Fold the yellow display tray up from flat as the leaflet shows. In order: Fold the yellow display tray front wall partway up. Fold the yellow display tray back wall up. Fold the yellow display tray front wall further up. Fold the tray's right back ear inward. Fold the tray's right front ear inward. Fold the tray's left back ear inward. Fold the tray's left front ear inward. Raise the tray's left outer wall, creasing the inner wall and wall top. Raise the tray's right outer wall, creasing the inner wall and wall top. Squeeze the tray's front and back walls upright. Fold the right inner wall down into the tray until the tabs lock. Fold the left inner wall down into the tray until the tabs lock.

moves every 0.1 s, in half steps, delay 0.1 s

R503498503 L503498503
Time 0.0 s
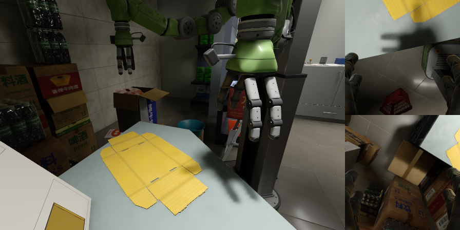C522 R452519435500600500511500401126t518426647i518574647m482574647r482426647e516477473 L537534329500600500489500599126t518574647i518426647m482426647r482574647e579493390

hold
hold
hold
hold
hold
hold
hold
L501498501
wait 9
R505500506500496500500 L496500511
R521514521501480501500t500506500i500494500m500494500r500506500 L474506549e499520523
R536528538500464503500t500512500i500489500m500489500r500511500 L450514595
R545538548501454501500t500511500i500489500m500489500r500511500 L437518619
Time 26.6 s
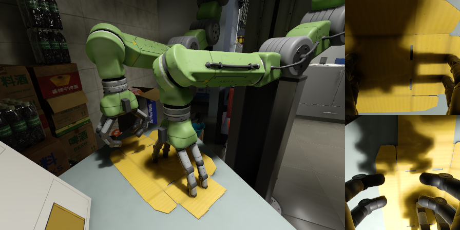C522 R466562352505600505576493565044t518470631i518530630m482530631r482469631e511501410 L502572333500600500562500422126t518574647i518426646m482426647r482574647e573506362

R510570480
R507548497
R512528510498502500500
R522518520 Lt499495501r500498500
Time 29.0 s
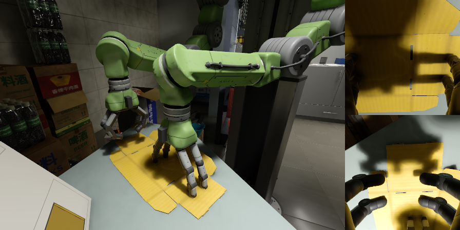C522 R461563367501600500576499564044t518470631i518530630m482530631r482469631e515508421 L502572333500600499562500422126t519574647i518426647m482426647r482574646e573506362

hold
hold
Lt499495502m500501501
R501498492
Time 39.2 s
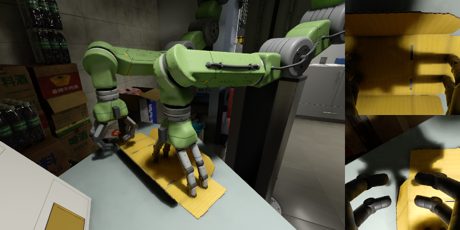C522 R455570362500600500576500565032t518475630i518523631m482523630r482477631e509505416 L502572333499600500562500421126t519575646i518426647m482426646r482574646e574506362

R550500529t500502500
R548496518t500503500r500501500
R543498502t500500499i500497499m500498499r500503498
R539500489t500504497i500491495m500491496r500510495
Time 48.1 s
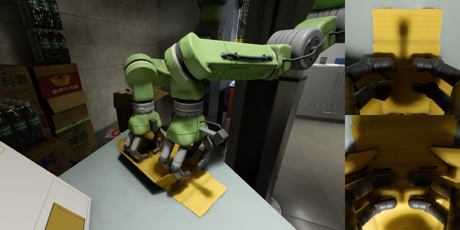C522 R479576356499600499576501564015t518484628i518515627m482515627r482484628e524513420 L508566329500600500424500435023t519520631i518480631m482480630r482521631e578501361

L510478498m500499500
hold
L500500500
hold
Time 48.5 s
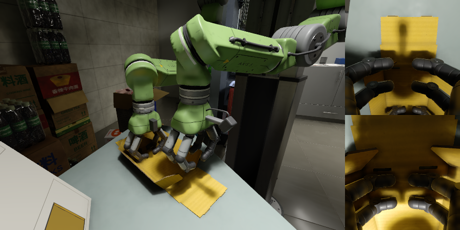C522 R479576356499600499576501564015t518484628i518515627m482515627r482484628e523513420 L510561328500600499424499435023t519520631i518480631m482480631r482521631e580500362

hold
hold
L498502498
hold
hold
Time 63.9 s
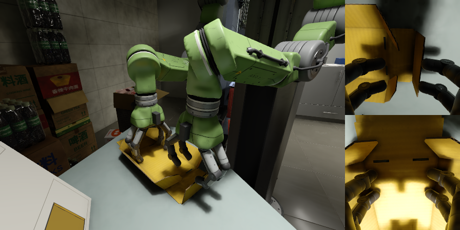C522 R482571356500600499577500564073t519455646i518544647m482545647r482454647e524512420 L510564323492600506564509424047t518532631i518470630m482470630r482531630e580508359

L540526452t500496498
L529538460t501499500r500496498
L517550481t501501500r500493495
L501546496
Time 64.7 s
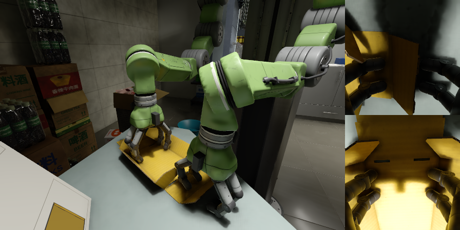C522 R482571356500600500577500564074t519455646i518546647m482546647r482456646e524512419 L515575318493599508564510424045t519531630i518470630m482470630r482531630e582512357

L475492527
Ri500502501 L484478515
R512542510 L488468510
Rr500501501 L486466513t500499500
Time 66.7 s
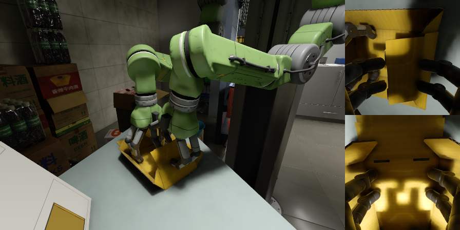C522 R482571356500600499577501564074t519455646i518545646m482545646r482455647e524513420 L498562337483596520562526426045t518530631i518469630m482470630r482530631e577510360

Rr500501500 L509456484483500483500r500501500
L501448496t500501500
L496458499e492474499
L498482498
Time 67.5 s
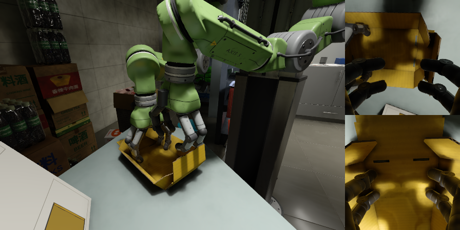C522 R482571356501600500577500564074t519455646i518545646m482545646r482455646e524512420 L501550334493599508564510424045t518530630i518469630m482470630r482531631e573503360

R508508511t500505496i500496497m500494496r500506495 L496500501496544501500t500503503i500496504m500496504r500504504
R505476515500504502500t500509490i500490488m500489488r500512487 L493498503494586501500t500507509i500492511m500491511r500509511
R493444516498524500500t500512486i500488484m500489484r500515485 L491498508492608499500t500512515i500488515m500488515r500512515
R483422519498548498500t500510490i500493492m500494493r500506494 L494496511492610499500r500509511
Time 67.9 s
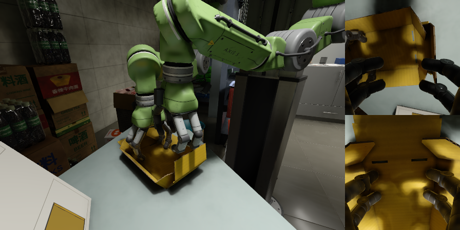C522 R483570357501600501578499563064t519460642i518540643m482538642r482461641e525512421 L500551334495600508540509409053t519534634i518465635m482465635r482535635e573501360

R478424533499570496500t500507499i500494502m500494501r500506501 L496494513490610502500t500506507i500494506m500495506r500505506
R469434540499586494500t500495505i500499498m500500498r500500498 L496496513492610501500t500503502i500498502m500498502
R458452546501594492500t500496500i500498496m500499496r500501496 L496500511492610501500t500501501
R449470552501598492500t500499494i500500495 L494506509492602501500t500501500
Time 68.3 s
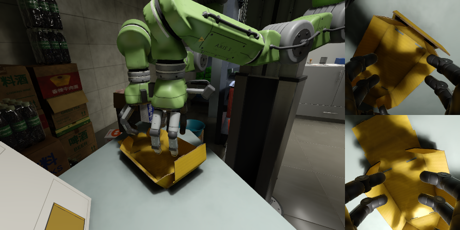C522 R478555363503600498597497523046t519469636i518531636m482530635r482470635e523509423 L498550336499600504464503407073t519543647i518455646m482455646r482545647e571497361

R445494555501596492500t500505495i500499499m500498499r500502499 L495540507494566501500t500501500e501502506
R447518555501594494500t500512494i500486494m500485494r500515494e486512513 L500576502e500520502
R456542549501594494500t500501500i500498499m500498499r500502499 L504592501500504500500
R467558539499586494500t500498499i500503500m500504500r500496500 L502582500
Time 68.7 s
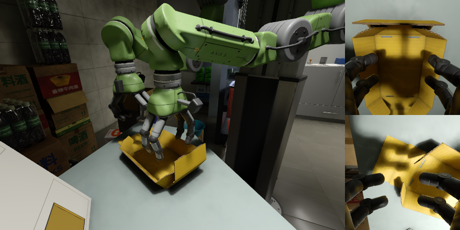C522 R467553374507600495590492456040t519471631i518528631m482527630r482473630e518511427 L497558337500600500424500435074t519545647i518455647m482455646r482545647e570497362

R478572526499554496500 L502564500
R488572514m500505501 L502546500
R497546507 L504536499
R500518502 L504534501
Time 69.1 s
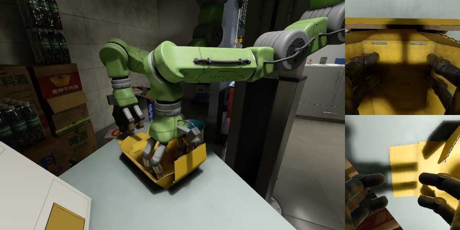C522 R462567379508599492564489424044t519469630i518530630m482530630r482470630e518516431 L497571337500600500424500436074t519545647i518455647m482455646r482545646e570502362

L507536503
Lr500502500
R497502496500500500500 Lt500502500
Li500502502m500501502r500502501
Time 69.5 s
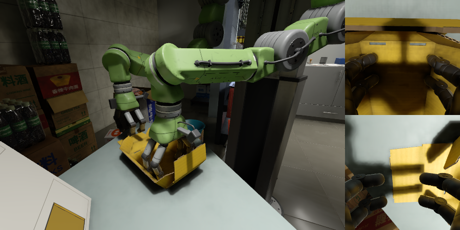C522 R462569380507599492565489425045t519469630i518530631m482530630r482469630e518516431 L497571337499600500424500435074t519544646i518454645m482454646r482544646e569502362

R498502498 Lm500502502
R501514504 Lt500503501
R501526506 Lt500504501r500503502
R499532504 Li500503503
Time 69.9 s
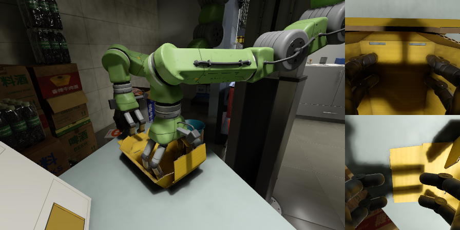C522 R462570380507599492565489424045t519469630i518530631m482530630r482469630e518517431 L497571337500600501424500435074t519543646i518454646m482454646r482544646e569502362

R498528500 L507536503i500503502m500503502r500503502
R501522496 Lt500504499i500503502
R504516491 Lt499505499r500504501
R508510486t500500501r500500501
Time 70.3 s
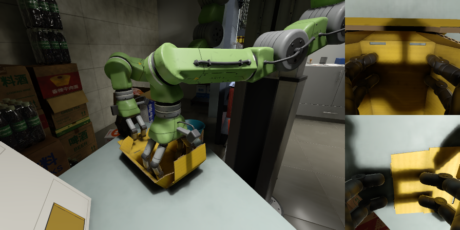C522 R462575381507599492565489424045t519469630i518530631m482530630r482469630e519518432 L497571337500600501424500435074t519544647i518454647m482454647r482544647e569502362

R511510484 Li500503502
R513510483 Lm500502501r500504501
R511510484 Lr500504501
Rr500500501 Li500503501
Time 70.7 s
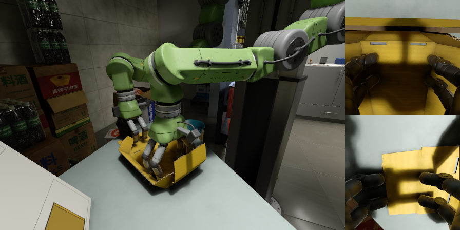C522 R464575378506600492565490424046t519468630i518530631m482530630r482469630e519518431 L497571337500600501424500435074t518545646i518455647m482455647r482544647e569502361

R506512491t500504500i500497499m500497499r500505499
Rt500507499i500493498m500493498r500510498 Lt501504501m500502500r500504501
Rt500510498i500489496m500489497r500514496
R505504493 Lt501503501r500504501
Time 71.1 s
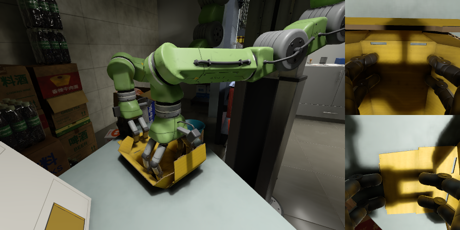C522 R464575378505600492565491424046t519466630i518528630m482528630r482467630e519518431 L497571337500600500424500435074t518545646i518455647m482455647r482545647e569502362

R506498491t500507499i500497499m500497499r500510497 Lr500504501
R508494488t500505500i500503502m500503501r500507499
R508492488t500503500i500505503m500505502r500505499 Lm500502501
R508490488i500506502m500506502r500504499
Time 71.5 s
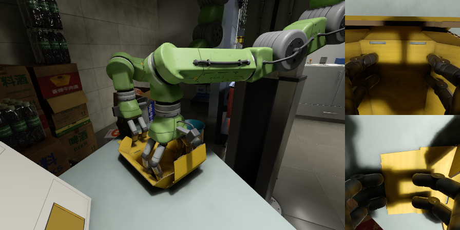C522 R464575378506600492565490424038t519467631i518521628m482521628r482468631e519518431 L497571337500600500423500436074t519544647i518454646m482455646r482545647e569502362

R508488488t500503499r500504498
R510484486i500503501m500504501 Lt499505500
R511482484i500501500m500501500
R513482483t500507498i500499499m500499499r500509497 Li500504502
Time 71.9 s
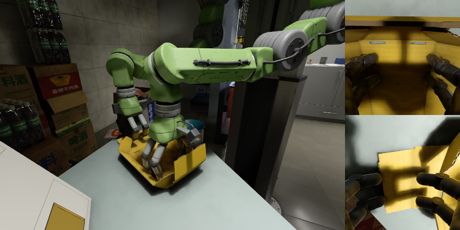C522 R465572377506599492565490424046t519464632i518527630m482527630r482465631e519517431 L497571337500600500423500436074t519544647i518454646m482455646r482545647e569502362

R517484481t500508498i500497499m500497499
R518486476i500498499
R522492474i500499500m500499500 Lr500504500
R523498471t500505500i500501500m500501500r500506499 Li500504501
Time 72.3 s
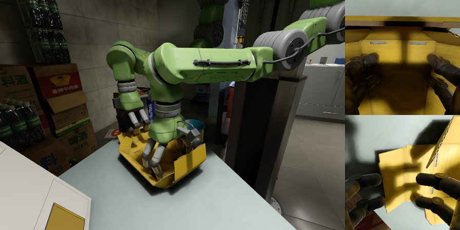C522 R467567375505600492565491424043t519466630i518525629m482525629r482467630e520516430 L497571337500600500423500436074t518545647i518455647m482455647r482545647e569502362

R522504474t500504501i500502501m500502501r500504501
R515508481i500503501m500503501r500501502 Lt500504499
Rt500500503i500503501 Lm500500501
Rt500498503r500498503 Lr500502501
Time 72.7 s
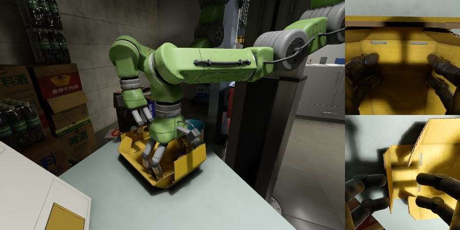C522 R470564371505600492565490424038t519473628i518526630m482527630r482474628e520516428 L497571338500600500424500436074t518546647i518456646m482456646r482546646e569502362

Rm500502501r500497503 Li500503502
R494514503i500501500
R478510522i500501500 Lt500503501i500502502m500499501r500501501
R461512544r500496502
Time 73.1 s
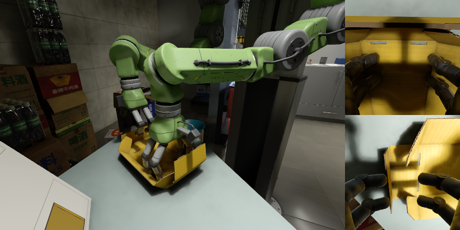C522 R470564371506600492565490424039t519473628i518528630m482529631r482474628e520516428 L497571338500600501423500436075t518546646i518455646m482456647r482546646e569502362

R459530544
R469544530t500499501i500502501m500501500r500498501
R486550513t500499500
R499544496
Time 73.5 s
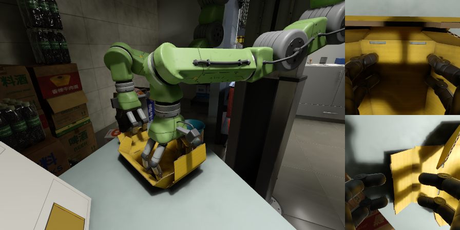C522 R464569379507599492565489425043t519470631i518529630m482529631r482470630e519517431 L497571337500600500423500436074t518545647i518454647m482455647r482545647e569502362

R516528477m500501500
R528512462 Li500504501
R533504457
R532502462
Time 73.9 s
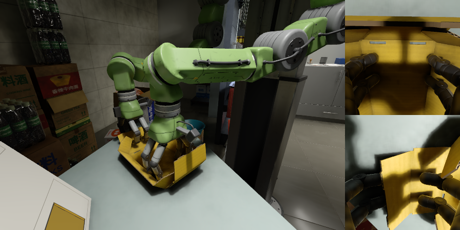C522 R466575376507599492565489424045t519470631i518531631m482530631r482470631e520518430 L497571337500600500423500436074t518545647i518454647m482455647r482545647e569502362

R521490472
R511476484
R507468484
R511468482
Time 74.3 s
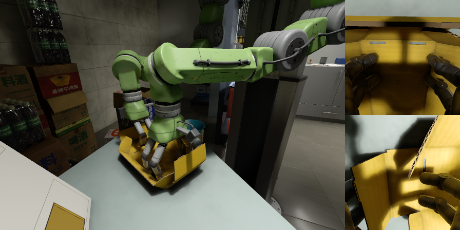C522 R471573370506599492565490424045t519469631i518531631m482530631r482469631e521518429 L497571337500600500424500436074t518545647i518454647m482455647r482545647e569502362

R516470477r500501499 Lt499505500
R519474472
R522480467 Li500505501
R526484467500500498500
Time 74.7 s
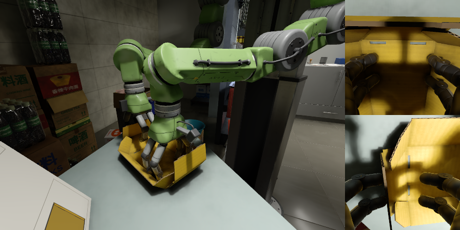C522 R475566366506599491565490424046t519469631i518531631m482530631r482469631e522516427 L497571337500600500424500436074t518545647i518455647m482455647r482545647e569502362

R526490465495500493500
R524496467490500488500t500502500r500501500 Lt500505500
R521500472483500485500
R518502476480500481500
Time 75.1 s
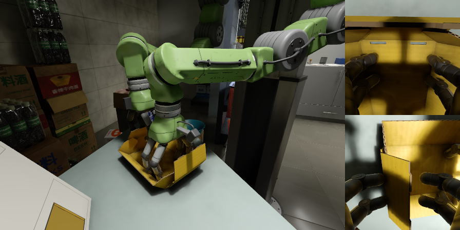C522 R480563360510599488564485425045t519469630i518531631m482530631r482469630e522516424 L497571337500600500424500436074t518545646i518455646m482455647r482545647e569502362

R511504482481500483500
R507504484483500485500
R504504489
R499504496498500498500
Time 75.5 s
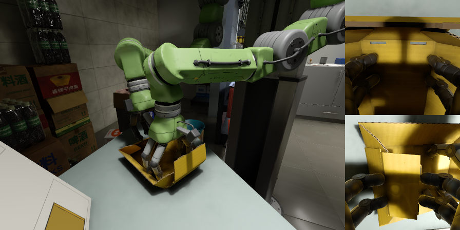C522 R484563355521595475562468428045t519469631i518531631m482531631r482470630e522517426 L497571337500600500424500436074t518545646i518455646m482455647r482545647e569502362

R489498508512500510500
R481488518522500518500
R471478528526500522500 Lt500505501
R462472538524502520500
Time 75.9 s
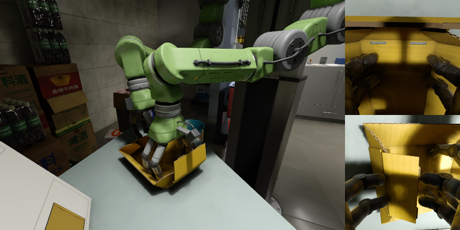C522 R482562357516597481563475427045t519470631i518531631m482531631r482470630e522516425 L497571337500600500424500436074t518545646i518455646m482455647r482545647e569502362

R459462540t499500500
R461456540507500505500t500499500 Lm500499500r500501500
R465456533
R472466526
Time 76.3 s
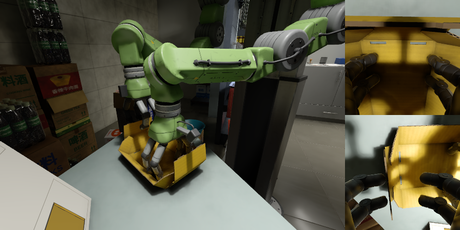C522 R475554366506599491564489424044t518470630i518531631m482531631r482470630e521513425 L497571337500600500424500436074t518545647i518455646m482455646r482545647e569502362

R482482513 Lt500505500m500499501
Lr500501501
hold
Li500505502
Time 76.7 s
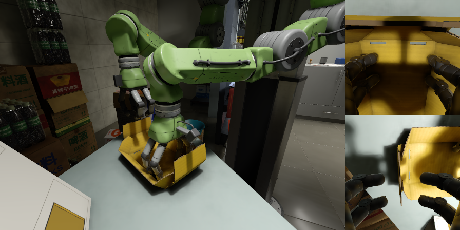C522 R472549370506599492565490424045t519470630i518531631m482531631r482470630e519511426 L497571337500600500424500436074t518544647i518455646m482455646r482545646e569502362

hold
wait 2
R495502497 Li500506502m500499501
hold
Lt501505499
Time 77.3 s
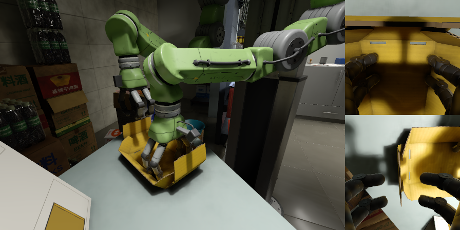C522 R472549369506599492565490424045t519470630i518531631m482531631r482470630e519511426 L497571337500600500424500436074t518544647i518455646m482455646r482545647e569502362

hold
hold
R474508525495500495500t500506500i500494500m500494500r500505501 L512502498505498505500t500505500r500501501
R451518552488500488500i500489500m500489500r500510501 L516468497510498510500
R446536561485500486500i500495500m500495500r500505500 L511434496513498514500t500500501r500499500
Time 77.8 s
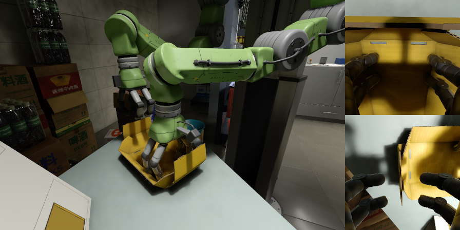C522 R470549371507599491565488424043t519471631i518530631m482530631r482471630e518511427 L497571337500600502424501435074t519548646i518457647m482454647r482547647e570502362

R457550553486500488500t500502500i500494500m500495500r500505500 L510420498513500514500t500497500i500498499m500501499
R474568537486500488500t500502500m500497500r500503500 L510444500t500496500i500496498r500499499
R490574520486500488500r500503500 L508476501505500503500i500495498
R498554509491500494500t500503500
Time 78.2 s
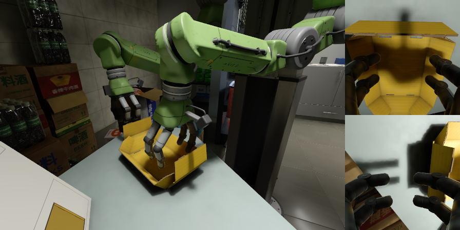C522 R461560381517597481563474427029t519476631i518522631m482522631r482478631e514514433 L499559337491599510424500435072t519547646i518458647m482455647r482546647e575501361

Rt500501500i500496499m500497499r500503499 Li500498500
Rt500505497i500490495m500490495r500510495
R504500499t500500499i500499499m500499499r500501499 L502500502
Rt500501501i500503501m500503501r500498501
